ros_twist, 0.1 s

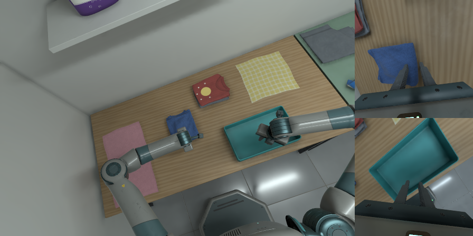R 446 -284 142, 8 0 -100, -71 -70 -6, 32. L 622 98 51, 26 0 -97, -97 1 -26, 39. Base. Camera 261 29 1207, 41 6 -91, -30 -93 -20

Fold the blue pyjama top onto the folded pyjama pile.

right_twist: {linear: {x: 0.000, y: 0.000, z: 0.000}, angular: {x: 0.00, y: 0.00, z: 0.00}}
right_gripper: {position: 0.032}
left_twist: {linear: {x: -0.004, y: -0.002, z: -0.067}, angular: {x: 0.00, y: 0.00, z: 0.00}}
left_gripper: {position: 0.039}
cmd_vel: {linear: {x: 0.000, y: 0.000}, angular: {z: 0.00}}
